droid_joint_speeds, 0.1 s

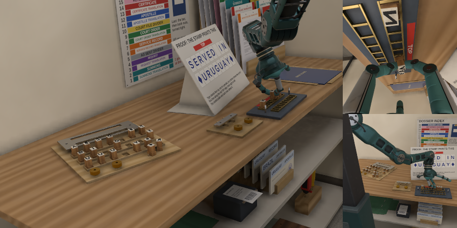R joints 48 39 47 -22 -104 -7, 370 -436 52, 5 -44 -89, 81 -51 30, 80, tips 0 -12 151, 17 10 151, -98 57 135. Torso joints 724. Base. Camera -237 947 519, 59 -74 -34, -80 -60 -8

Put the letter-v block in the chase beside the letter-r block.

[0.12, 0.00, 0.01, 0.15, 0.03, -0.13, 0.56, 0.000, 0.000, 0.000, 0.000, 0.000, 0.000, 0.000, 0.000, 0.000, 0.000, 0.000, 0.000, 0.00]
